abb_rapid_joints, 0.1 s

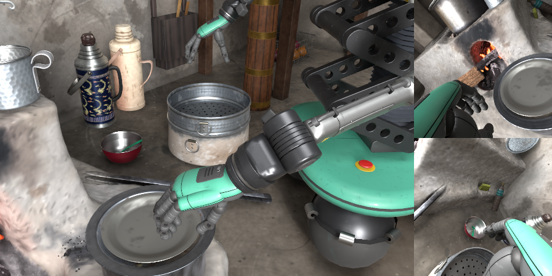R joints -4 18 1 121 10 -52 10, 450 -258 288, 0 0 -100, 100 0 0, 96, tips 15 -12 123, 21 106 124, 4 106 125, -13 107 122, -28 104 102. L joints 13 25 21 85 63 -45 -50, 519 442 252, 15 -4 -99, -97 20 -15, 26, tips 16 -31 122, 21 -70 125, 4 -74 125, -12 -77 122, -27 -79 109. Torso joints 20. Camera 524 879 668, -6 -86 -51, -100 6 1
T_ROB_R: MoveAbsJ [-3.7,18.1,1.3,121.5,9.6,-51.5,10.5], vmax, fine, tool0;
T_ROB_R: g_MoveTo 96.0;
T_ROB_R: Set_thumb [14.9,-12.0,123.1];
T_ROB_R: Set_index [21.1,105.6,124.3];
T_ROB_R: Set_middle [3.9,106.3,125.3];
T_ROB_R: Set_ring [-12.6,106.7,121.6];
T_ROB_R: Set_little [-28.2,104.3,102.2];
T_ROB_L: MoveAbsJ [13.4,24.6,21.3,84.9,63.1,-44.6,-50.5], vmax, fine, tool0;
T_ROB_L: g_MoveTo 26.2;
T_ROB_L: Set_thumb [16.0,-31.0,122.1];
T_ROB_L: Set_index [20.9,-70.1,124.5];
T_ROB_L: Set_middle [4.1,-74.2,124.6];
T_ROB_L: Set_ring [-12.4,-77.5,121.7];
T_ROB_L: Set_little [-27.4,-79.4,109.1];
Set_torso [20.4];

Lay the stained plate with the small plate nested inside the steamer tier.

T_ROB_R: MoveAbsJ [-3.7,18.1,1.4,121.7,9.6,-51.6,10.5], vmax, fine, tool0;
T_ROB_L: MoveAbsJ [11.1,20.3,20.3,83.2,68.2,-41.2,-61.1], vmax, fine, tool0;
T_ROB_L: g_MoveTo 45.2;
T_ROB_L: Set_thumb [14.8,-16.5,124.7];
T_ROB_L: Set_index [20.9,-77.1,125.7];
T_ROB_L: Set_middle [4.1,-76.5,125.6];
T_ROB_L: Set_ring [-12.5,-76.9,121.6];
T_ROB_L: Set_little [-27.4,-79.2,109.1];
